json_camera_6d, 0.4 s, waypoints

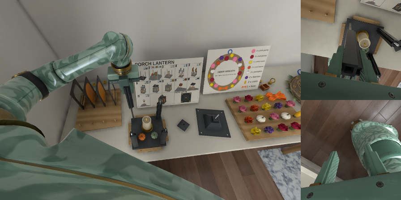R 326 428 428, 1 57 82, -51 71 -48, 48. L -97 -41 563, 0 57 82, 99 -10 6, 26. Base. Head 24 55. Camera 755, 0 -57 -82
{"right": {"position": [0.326, 0.428, 0.428], "rotation": [0.860, 0.417, -0.295, -0.511, 0.712, -0.482], "gripper": 0.048}, "left": {"position": [-0.097, -0.041, 0.563], "rotation": [-0.115, -0.814, 0.569, 0.993, -0.097, 0.062], "gripper": 0.026}, "base": [0.000, 0.000, 0.000], "head": [0.413, 0.964]}

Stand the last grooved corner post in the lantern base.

{"right": {"position": [0.326, 0.428, 0.428], "rotation": [0.860, 0.417, -0.295, -0.511, 0.712, -0.482], "gripper": 0.048}, "left": {"position": [-0.097, 0.025, 0.657], "rotation": [-0.114, -0.814, 0.569, 0.993, -0.097, 0.061], "gripper": 0.013}, "base": [0.000, 0.000, 0.000], "head": [0.413, 0.962]}
